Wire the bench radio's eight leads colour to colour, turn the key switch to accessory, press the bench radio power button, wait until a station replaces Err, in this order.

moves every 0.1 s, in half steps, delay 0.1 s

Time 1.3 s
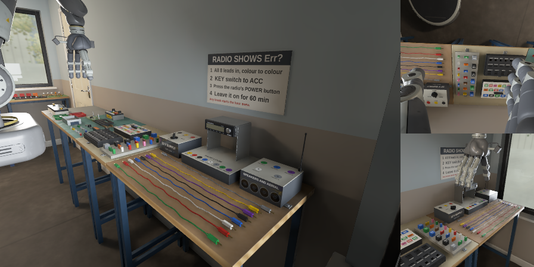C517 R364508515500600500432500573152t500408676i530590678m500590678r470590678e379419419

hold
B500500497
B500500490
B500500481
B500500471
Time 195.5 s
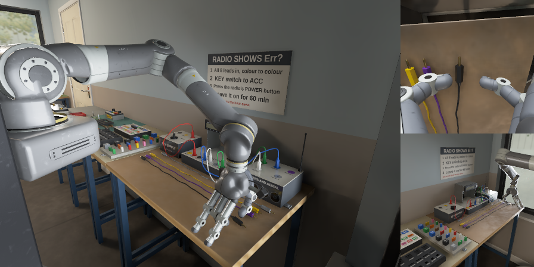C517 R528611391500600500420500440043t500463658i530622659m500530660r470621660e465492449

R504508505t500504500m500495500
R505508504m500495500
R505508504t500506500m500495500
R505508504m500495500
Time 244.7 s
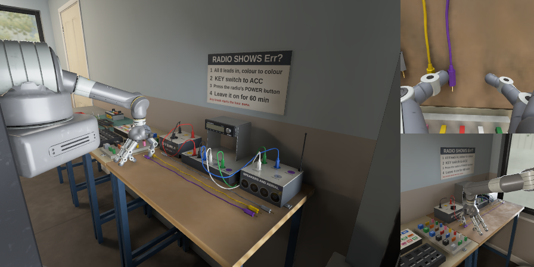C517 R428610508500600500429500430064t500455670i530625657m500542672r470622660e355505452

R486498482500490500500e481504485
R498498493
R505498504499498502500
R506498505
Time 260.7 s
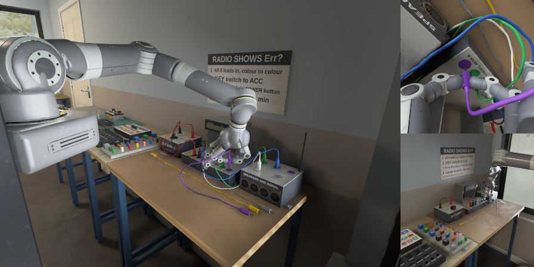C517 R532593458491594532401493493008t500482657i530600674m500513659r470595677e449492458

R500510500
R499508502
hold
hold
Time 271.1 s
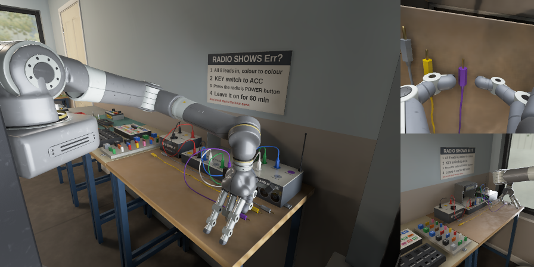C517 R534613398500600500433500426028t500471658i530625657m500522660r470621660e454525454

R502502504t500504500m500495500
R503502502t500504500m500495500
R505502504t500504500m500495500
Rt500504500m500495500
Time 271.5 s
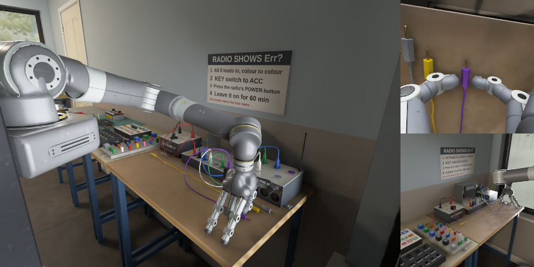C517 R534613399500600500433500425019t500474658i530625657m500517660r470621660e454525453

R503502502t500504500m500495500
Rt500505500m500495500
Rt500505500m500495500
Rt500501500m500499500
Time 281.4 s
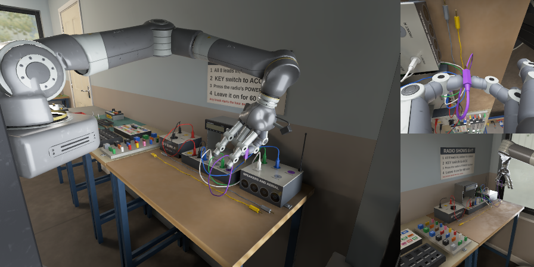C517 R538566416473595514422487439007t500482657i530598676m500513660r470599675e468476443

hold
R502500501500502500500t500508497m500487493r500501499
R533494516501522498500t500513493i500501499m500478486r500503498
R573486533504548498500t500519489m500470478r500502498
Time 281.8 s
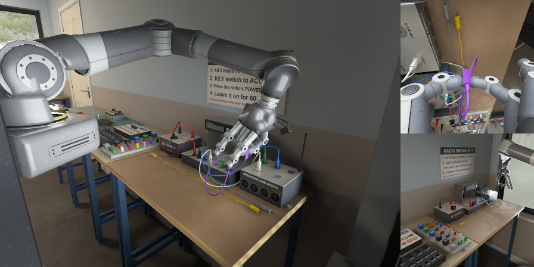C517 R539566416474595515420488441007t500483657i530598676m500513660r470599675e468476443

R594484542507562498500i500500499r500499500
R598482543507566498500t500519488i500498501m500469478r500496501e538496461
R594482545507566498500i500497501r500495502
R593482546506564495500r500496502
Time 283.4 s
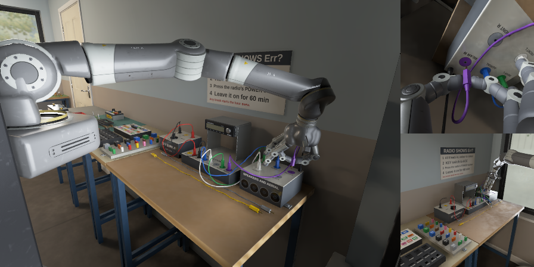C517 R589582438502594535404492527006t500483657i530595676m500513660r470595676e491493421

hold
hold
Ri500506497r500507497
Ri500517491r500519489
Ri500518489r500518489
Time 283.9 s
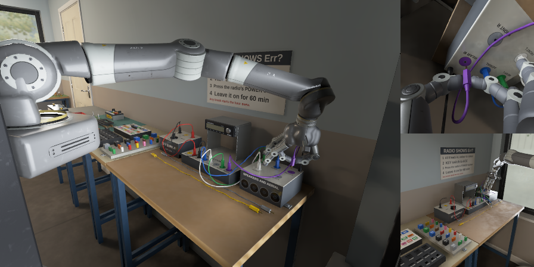C517 R589582438502594535404492527006t500483657i530601673m500513660r470602673e491493421

Ri500518488r500518488
Ri500515489r500515488
Rr500512490
Ri500507494
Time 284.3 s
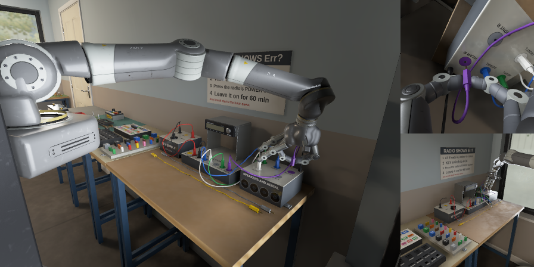C517 R589582438502594535404492527006t500483657i530621659m500513660r470623658e491493421

Ri500505496
hold
hold
hold
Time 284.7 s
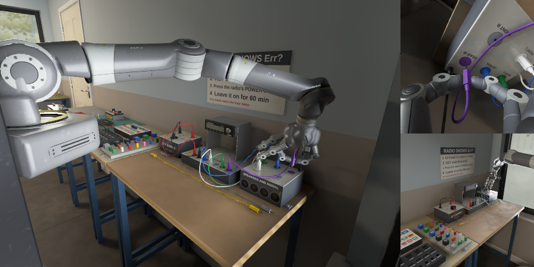C517 R589582438502594535404492527006t500483657i530627655m500513660r470626656e491493421

R500506503492500501500
R502512507484500501500
R502512507488500499500
R500510503
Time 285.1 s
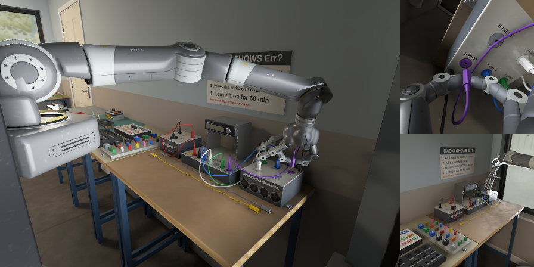C517 R589583439502596529404494528006t500483657i530627655m500513660r470626656e491495422

R498508499
R500508500
R500510500
R500510500
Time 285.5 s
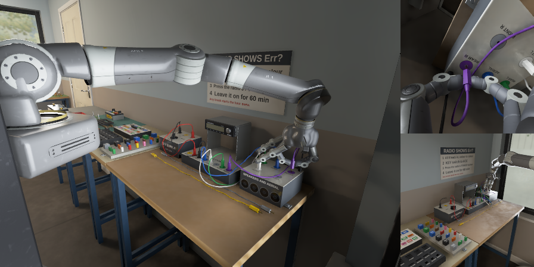C517 R589585439502596528404494528006t500483657i530626655m500513660r470626655e491497422

hold
hold
hold
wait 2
R500506500
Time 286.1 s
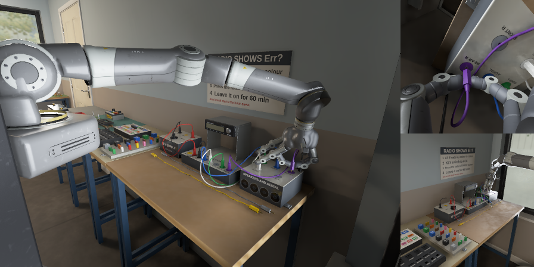C517 R589586438502596528404494528006t500483657i530626655m500513660r470626655e491497422

R500514500
R498518499
R498518499
R499520502
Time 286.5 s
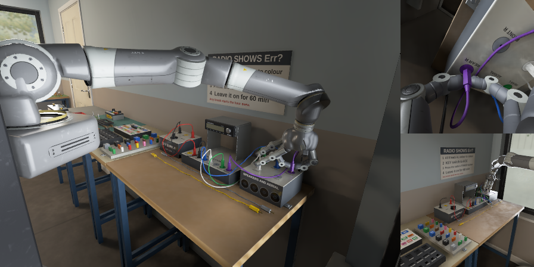C517 R589588438503596528404494528006t500484657i530627655m500513660r470626655e491498422

R499522502
R498522499
R498528499
R498530499
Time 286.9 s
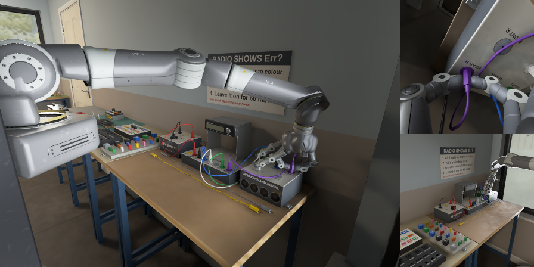C517 R589590439503596528404495528006t500484656i530627655m500513660r470626655e492500421

hold
hold
R498520499t500490503i500498502m500509500r500498502e499514504
R498512499t500489503m500512500e499510504
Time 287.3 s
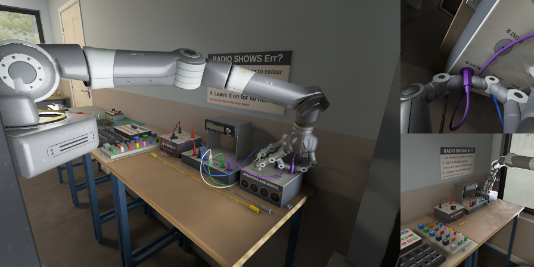C517 R589590439503596528404495528007t500483656i530627655m500513659r470626655e492500422

R498502499t500488504m500514501r500498503
R498482499500500500500t500493501m500509501
R498470499t500496501i500498501m500501501r500498502
R499464494t500501499i500499500m500497500
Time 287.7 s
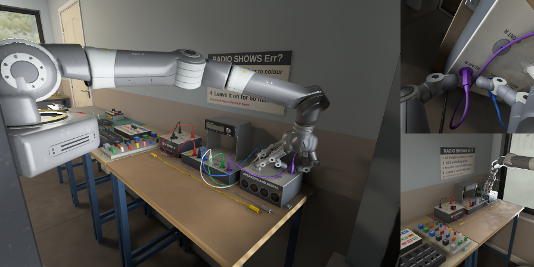C517 R589588438502596528404494528030t500473658i530624657m500526660r470623658e491499422

R500450487t500502500
R496434479i500502499m500498500r500502498
R495416474t500502500r500503497
R494408468
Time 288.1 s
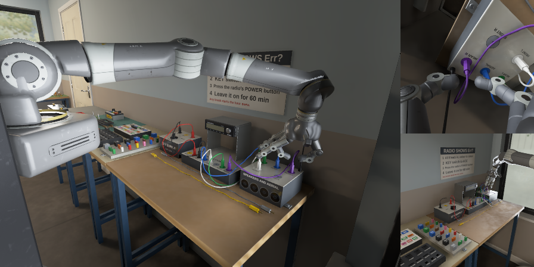C517 R588573434503596528404495528025t500475658i530625656m500523660r470621660e490489423

R496414466r500504496
R496430469
R498462483r500505496
R499488494r500503497
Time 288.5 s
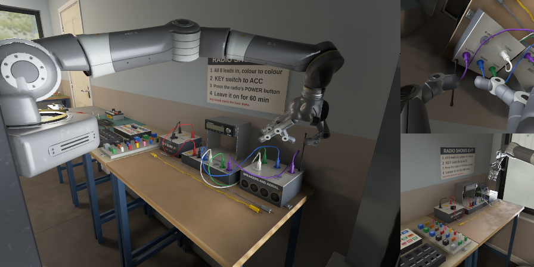C517 R587558428503596528404494528024t500475658i530625657m500523660r470622659e489479422

Rr500503497
Rr500501499
R495502496500498500500t500495500m500504500
R477508480498490499500t500487501m500513501e489502517
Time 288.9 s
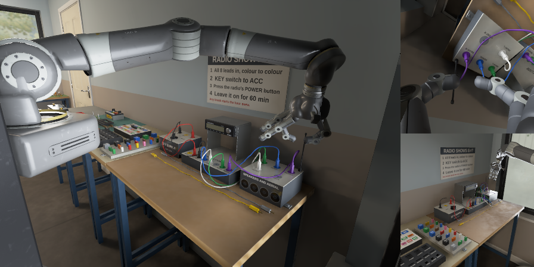C517 R587559428502596528404494527025t500475658i530625657m500523660r470625657e489479422

R455514460494482498500t500485508m500519512
R434520442492474497500t500485511
R422524430491468496500
R418528427491466496500
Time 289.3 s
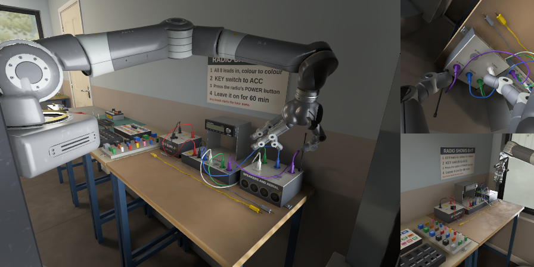C517 R576562418500597524401497512059t500459666i530625657m500542671r470625657e484478428

R418526427490466497500t500498502
R419526428488466499500t500498501e472516537
R424528432488464499500t500500499e476530535
R440532447488460496500t500501499
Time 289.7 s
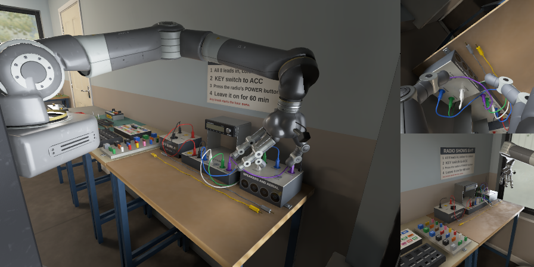C517 R556569400498599516402501482064t500455670i530625657m500542672r470625657e475481439

R457534464488456496500t500501499
R475536481485452496500
R488542493485452496500
R496554502488458496500
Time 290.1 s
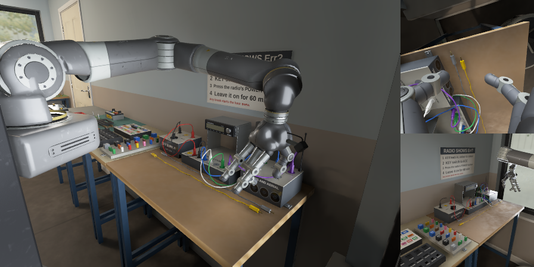C517 R550577394498600506414501448063t500456670i530625657m500542672r470625657e471490445

R498566506491464496500t500499500
R497576510492476497500e485566516
R493576520494486498500e481564515
R483560529
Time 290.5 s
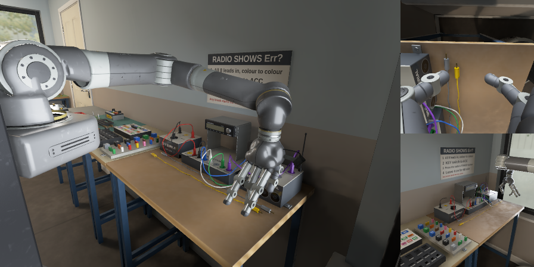C517 R549593397499600500427499432064t500455669i530625657m500542672r470625657e467504448

R472542534
R470526533501500498500
R474516528
R486508515
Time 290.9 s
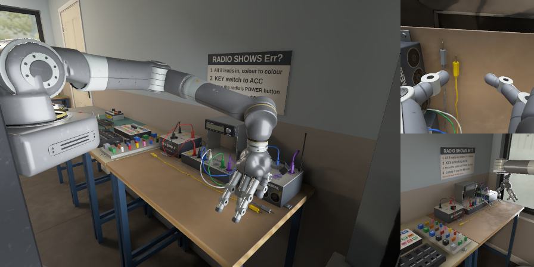C517 R543600403500600500427500431064t500455669i530625657m500542672r470625657e462507452

R495502504
hold
R500500500
R500504500
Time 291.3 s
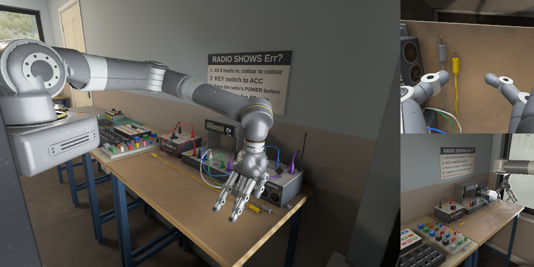C517 R542600404500600500427500431064t500455669i530625657m500542672r470625657e460507453

R497520498
R495534496
R497538498
R498530499
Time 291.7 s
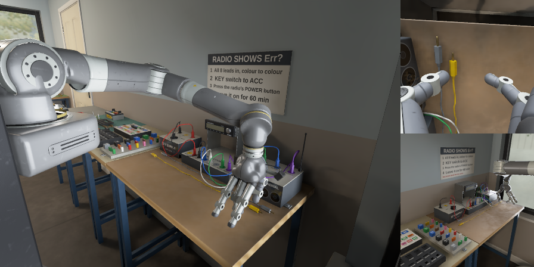C517 R542606404500600500427500431064t500455669i530625657m500542672r470625657e460509453

R495520496500502500500
R492512494500504500500
R483506489500508500500e491508506
R475504483499512502500
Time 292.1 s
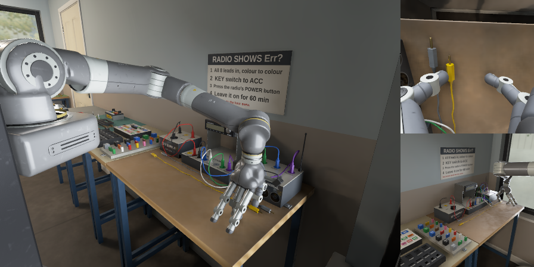C517 R541609403500600500426500433065t500454669i530625657m500542672r470625657e460512452

R475500483499512502500t500502501
R480500487500510500500
R492498497500506500500
R505496504
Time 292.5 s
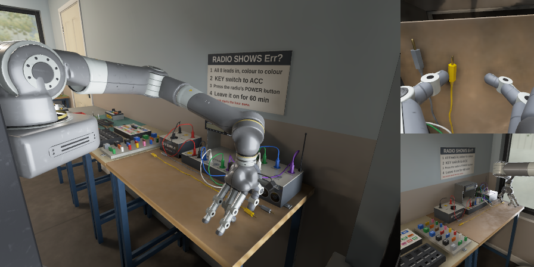C517 R536609400500600500421500439064t500455670i530625657m500542672r470625657e458512454

Rt500501500
hold
hold
R502500504500502500500t500504494m500496492
R504500505500506500500t500505492
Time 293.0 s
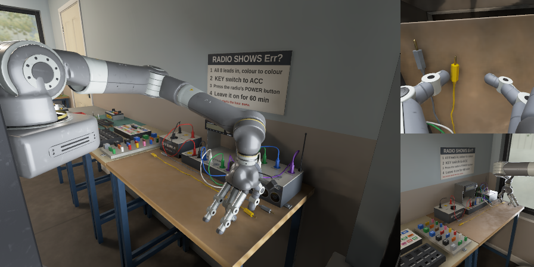C517 R537609400500600500420500440063t500456670i530625657m500542672r470625657e459511453

R505500504500506500500t500504492m500496492
R503500502500504500500t500502495m500496494
R503504502500504500500t500501497m500495496
R505508504500504500500t500501498m500495498
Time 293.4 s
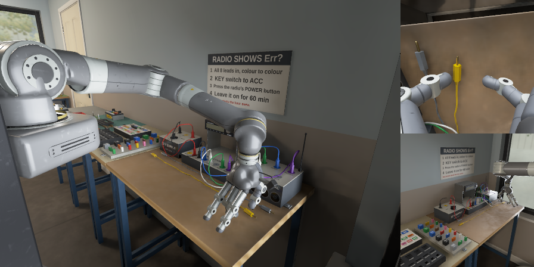C517 R538609401500600500418500443050t500462661i530625657m500535661r470625657e459511453

R505508504t500501497m500496499
R505508504t500502498m500495499
R505508504t500503500m500495500
R505508504t500504500m500495500
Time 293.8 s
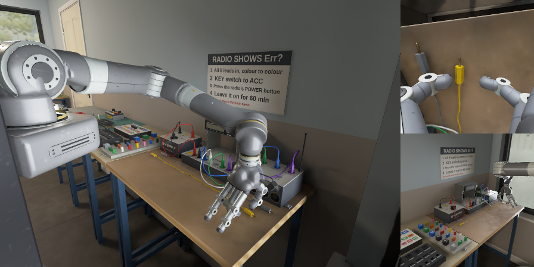C517 R539611402500600500417500444043t500464657i530625657m500530660r470625657e460512453

R505508504m500495500
R503506502m500495500
R503504502t500506500m500495500
R504504501m500495500
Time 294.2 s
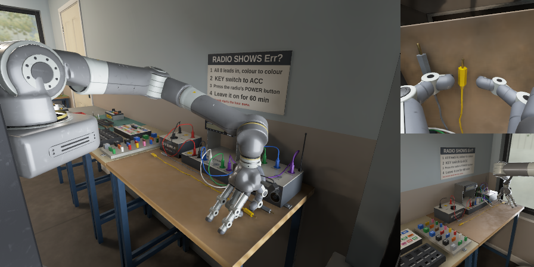C517 R540613403500600500417500444035t500467658i530625657m500525660r470625657e460512452

R504504501t500505500m500495500
R503502502t500504500m500495500
R502500504t500504500m500495500
R504502505t500504500m500495500
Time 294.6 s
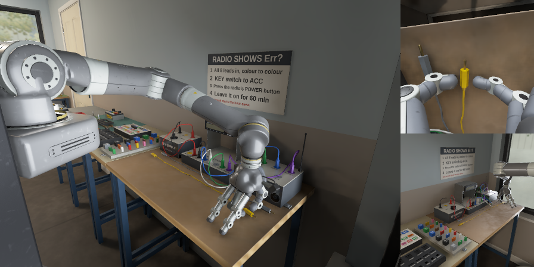C517 R541613403500600500417500444022t500472658i530625657m500518660r470625657e461513452

R505502504t500505500m500495500
R503500502t500504500m500495500
Rt500505500m500495500
Rt500505500m500495500
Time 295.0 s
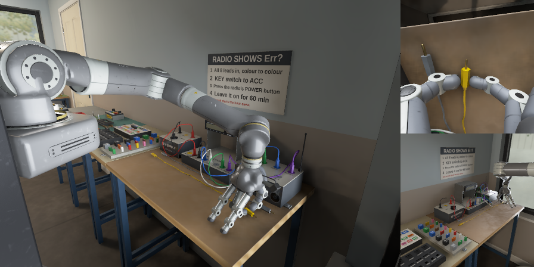C517 R541613404500600500417500444012t500477658i530625657m500512660r470625657e461513452

Rt500501500m500499500
R500502500t500501499i500498501m500497498r500498502
Rt500502498i500495504m500495497r500494505
R497498498i500493506r500493506
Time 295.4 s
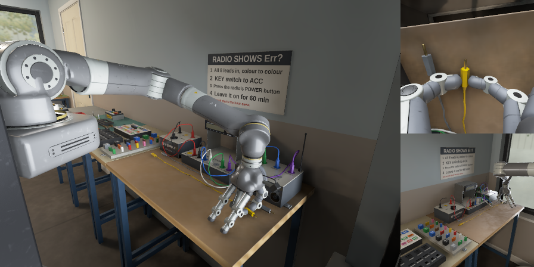C517 R541613404500600500417500444009t500479658i530623658m500511660r470624657e461513452

R494496495t500504499i500493506m500494498r500493506
R486492492i500492506m500495498r500493506
R475488486i500493505
R461486475500502500500t500504499i500494504m500496498r500498501e476498515
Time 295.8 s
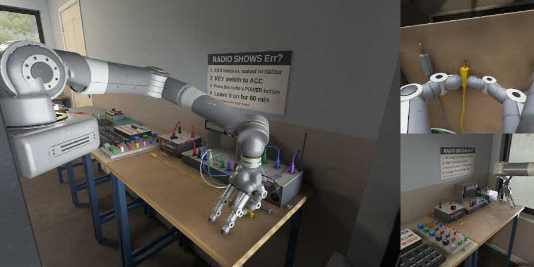C517 R539612403500600500417500444006t500480658i530615665m500509659r470616665e459511453

R447486467i500494504m500495498
R435488460500502500500t500505498i500493504m500494497r500499500
R427492454500504500500i500493504m500492496r500501500
R423496449t500505498i500492504r500501499
